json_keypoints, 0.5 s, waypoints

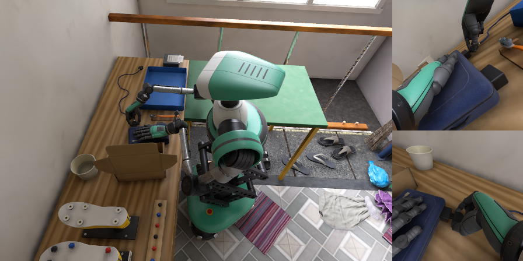R 524 -230 27, -4 50 -86, 100 8 0, 15, tips 13 26 124, 15 68 126, 7 45 62, -10 43 56, -22 42 51. L 421 -136 0, 38 -4 -92, -92 6 -38, 30, tips 55 -104 74, 26 -143 97, 4 -153 102, -18 -144 98, -40 -122 85. Base. Camera 281 667 1094, -9 -61 -79, -99 10 3
{"right": {"points": [528.7, -290.9, 130.1, 506.1, -231.7, 26.6, 541.3, -228.9, 26.6], "thumb": [12.6, 26.3, 124.0], "index": [14.6, 67.7, 125.7], "middle": [6.6, 45.4, 62.3], "ring": [-10.1, 42.6, 55.7], "little": [-21.9, 42.0, 50.6]}, "left": {"points": [376.0, -131.3, 110.9, 398.5, -134.2, -9.5, 444.2, -137.1, 9.4], "thumb": [55.2, -103.6, 74.1], "index": [26.4, -142.9, 97.3], "middle": [3.8, -153.4, 101.7], "ring": [-18.0, -144.4, 97.8], "little": [-40.0, -122.5, 84.7]}, "base": [0.0, 0.0, 0.000]}

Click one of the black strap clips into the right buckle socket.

{"right": {"points": [528.0, -281.4, 126.8, 512.2, -221.3, 23.7, 532.1, -219.6, 23.6], "thumb": [18.2, 51.4, 116.2], "index": [19.6, 40.3, 116.1], "middle": [6.6, 45.1, 62.5], "ring": [-10.6, 42.2, 56.1], "little": [-21.3, 41.2, 51.2]}, "left": {"points": [383.0, -130.9, 91.0, 399.1, -133.1, -29.2, 432.7, -135.4, -19.5], "thumb": [55.2, -103.5, 74.2], "index": [28.3, -133.2, 107.1], "middle": [4.4, -128.8, 121.9], "ring": [-15.7, -128.4, 111.9], "little": [-39.9, -121.8, 85.5]}, "base": [0.1, 0.1, 0.001]}
